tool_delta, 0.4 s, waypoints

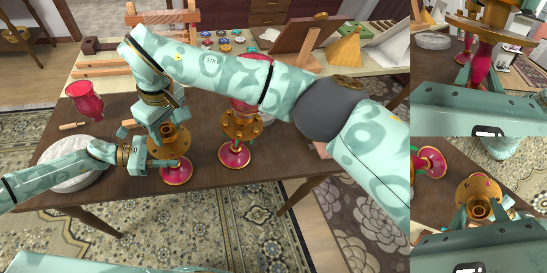R -95 389 302, 0 100 0, -58 0 -81, 53. L -92 502 303, 99 11 4, 4 0 -100, 38. Base. Camera 599, 0 80 60, 100 0 0

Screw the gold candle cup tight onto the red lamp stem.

R499502501499500406517 L500499500500500500490 B500500500
